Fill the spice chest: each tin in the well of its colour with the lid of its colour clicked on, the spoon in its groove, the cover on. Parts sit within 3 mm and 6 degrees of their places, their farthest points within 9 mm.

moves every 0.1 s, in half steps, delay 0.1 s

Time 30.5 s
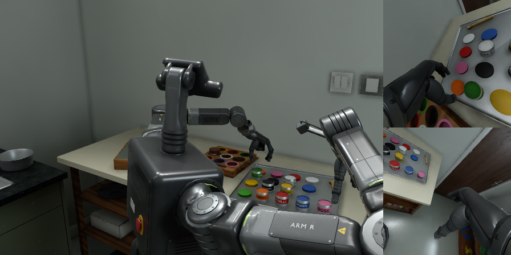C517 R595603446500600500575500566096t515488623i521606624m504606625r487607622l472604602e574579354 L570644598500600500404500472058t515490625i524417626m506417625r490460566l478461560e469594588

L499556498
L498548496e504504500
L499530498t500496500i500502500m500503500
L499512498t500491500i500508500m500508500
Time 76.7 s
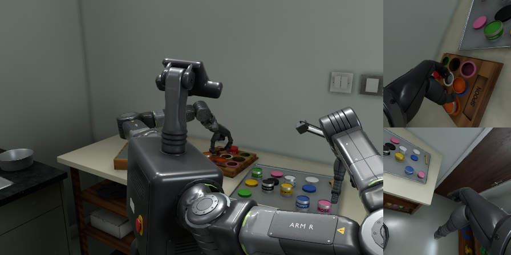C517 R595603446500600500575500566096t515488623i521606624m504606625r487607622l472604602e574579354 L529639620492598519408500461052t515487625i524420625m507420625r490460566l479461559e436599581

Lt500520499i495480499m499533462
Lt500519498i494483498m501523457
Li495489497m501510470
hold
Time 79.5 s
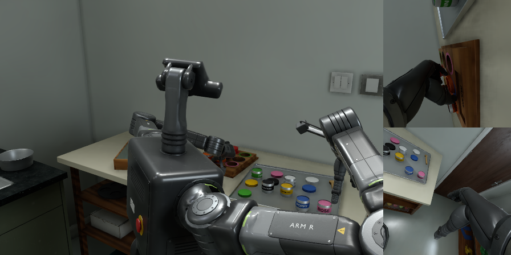C517 R595603446500600500575500566096t515488623i521606624m504606625r487607622l472604602e574579354 L529652618469560574408500461040t514491625i515415626m506456574r490460566l478461559e447600585

Lt501499500i500502500
Lt501497500i500504500
hold
L500498500t501497500i500504500
Lt501497500i500504500
Lt501497500i500505500
Lt501497500i500505500
Lt501496500i500505500
Li500506500
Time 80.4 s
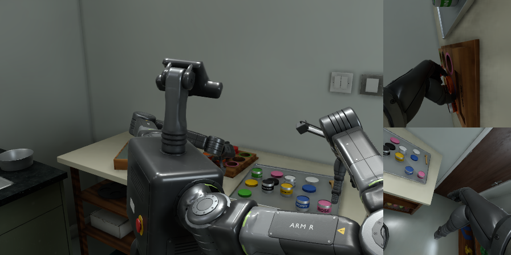C517 R595603446500600500575500566096t515488623i521606624m504606625r487607622l472604602e574579354 L529652618469560574408500461033t514487625i515422626m506456574r490460566l478461560e447600585

Lt501499500i500502500
Lt501495499i501506499m500500499r500500499l501500499
Lt501490499i501510498m500500497r500500497l501500497
Lt502488499i502512498
Lm500500497r500500497
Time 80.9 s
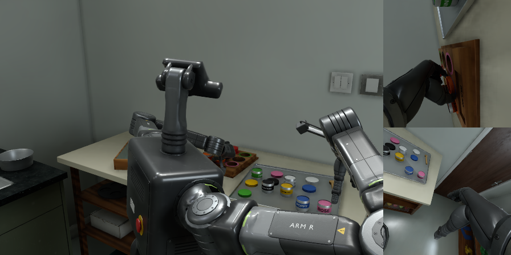C517 R595603446500600500575500566096t515488623i521606624m504606625r487607622l472604602e574579354 L529652619469560574408500461031t514487624i515424626m506456574r490460566l479461559e447600585

Lt501487498i501512498m500500497r500500497l501499497
Lm500500497
Lm500500497r500500497
Lt501488499m500500497r500500497l500500498
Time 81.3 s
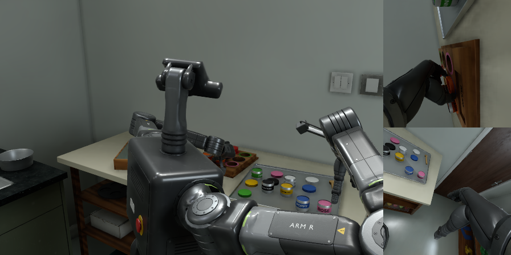C517 R595603446500600500575500566096t515488623i521606624m504606625r487607622l472604602e574579354 L529652619469560574408500461030t514486624i515425625m506456569r490460561l479460555e447600585

L499490498497500499500
L500478500495500498500m500500497r500499497l500500498
L498458496490500496500
L496440491484500494500
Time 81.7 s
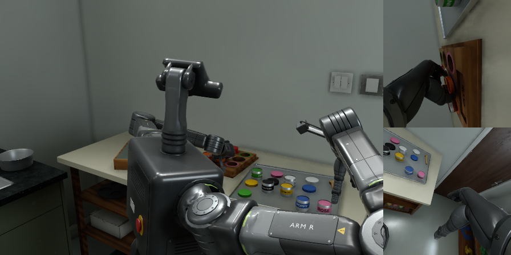C517 R595603446500600500575500566096t515488623i521606624m504606625r487607622l472604602e574579354 L529650619469561573408500461030t514486624i515425625m506456566r490460558l479460553e447599585

L490442481476500490500t501487499m500499498r500499499l500499499
L483460470469500487500
L477480460465500484500
L473488453463500483500r499499499l500499499e450506480
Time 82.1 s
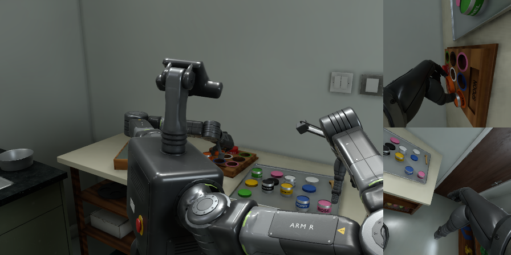C517 R595603446500600500575500566096t515488623i521606624m504606625r487607622l472604602e574579354 L528642616472571565408500461030t514486624i515425625m506456564r490459557l479460552e440598583

L472490449463500483500e449510478
L471490447461500484500e451514475
L472490449463500483500e453514472
L472492449461500486500
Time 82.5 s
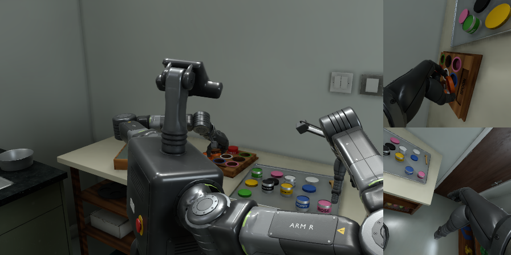C517 R595603446500600500575500566096t515488623i521606624m504606625r487607622l472604602e574578354 L523640605483589542408500461030t514486624i514425625m506455563r490458556l478458551e430600578

L472494449461500486500
L472492449461500484500
L473494451463500483500
L474496454463500483500
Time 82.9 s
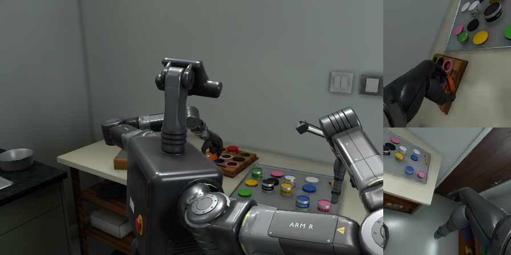C517 R595603446500600500575500566096t515488623i521606624m504606625r487607622l472604602e574578354 L517639594493598517408500461030t514486625i514425625m506455563r490458556l478458551e421602572

L478500464463500485500e465522469
L484506477461500486500
L490510487461500484500
L492514492461500484500
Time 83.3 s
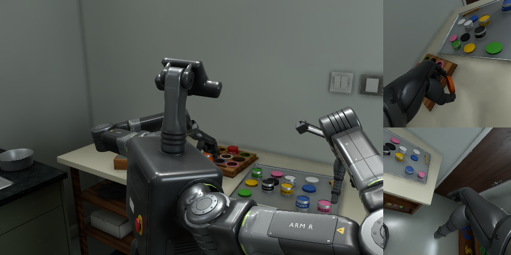C517 R595603446500600500575500566096t515488623i521606624m504606625r487607622l472604602e574578354 L513640585504600492408500461030t514486625i514425625m506455563r490458556l478458551e414606566

L494518496463500483500
L496520500463500483500
L498520501463500483500e500522494
L499520503461500484500e500524496
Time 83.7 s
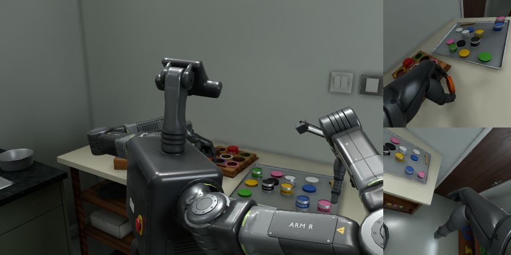C517 R595603446500600500575500566096t515488623i521606624m504606625r487607622l472604602e574578354 L512643584515593466408500461030t514486625i514425625m506455563r490458556l478458551e411609563

L499522503461500486500e504524498
L498522505463500485500
L500522504465500484500
L500520504466500486500
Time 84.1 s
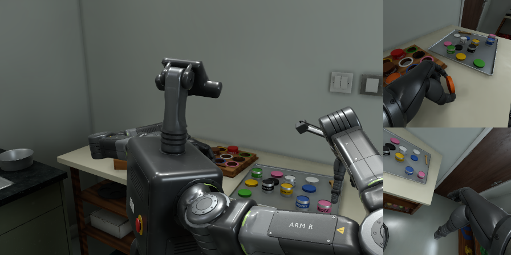C517 R595603446500600500575500566096t515488623i521606624m504606625r487607622l472604602e574578354 L512647583524579444408500461030t514486625i514425625m506455563r490458556l478458551e412613562

L501518502471500488500
L500512500481500491500
L502506499489500494500t500488498r500499500
L502502499493500499500
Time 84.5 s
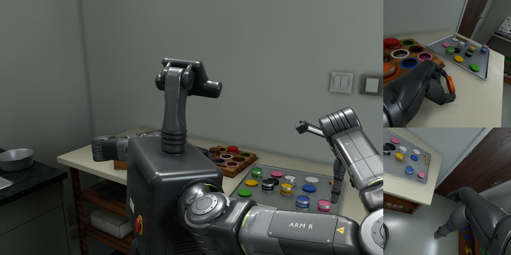C517 R595603446500600500575500566096t515488623i521606624m504606625r487607622l472604602e574578354 L512650584530564430408500461030t514486625i514425625m506455563r490458556l478458551e413616563

hold
L501500497
L501500497500500500500
hold
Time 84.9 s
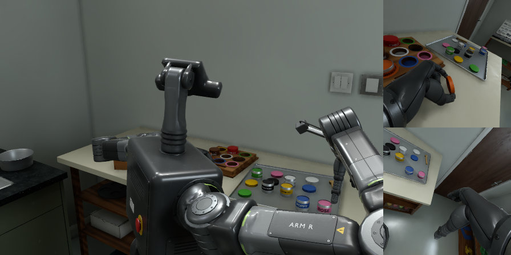C517 R595603446500600500575500566096t515488623i521606624m504606625r487607622l472604602e574578354 L512651584531562427408500461031t514486624i514425625m506455563r490457556l478458551e414617563

hold
hold
L500504500
L501512502
L500516504503500501500
